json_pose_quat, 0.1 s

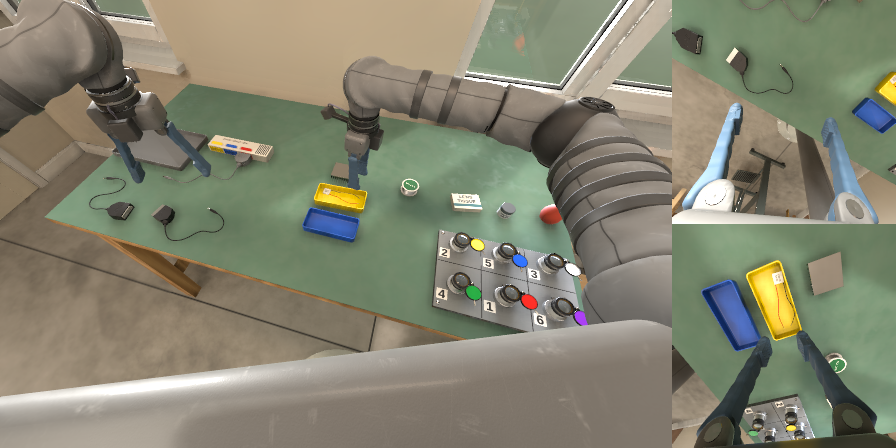R 565 -118 118, 0 0 -100, 86 -51 0, 40. L 524 296 225, 0 0 -100, 2 -100 0, 124. Camera 90 -8 633, 54 -6 -84, -11 -99 0
{"right": {"position": [0.565, -0.118, 0.118], "rotation": [0.001, 0.868, 0.496, 0.001], "gripper": 0.040}, "left": {"position": [0.524, 0.296, 0.225], "rotation": [0.000, 1.000, 0.010, 0.000], "gripper": 0.124}}

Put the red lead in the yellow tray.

{"right": {"position": [0.566, -0.118, 0.124], "rotation": [0.000, 0.868, 0.497, -0.002]}}
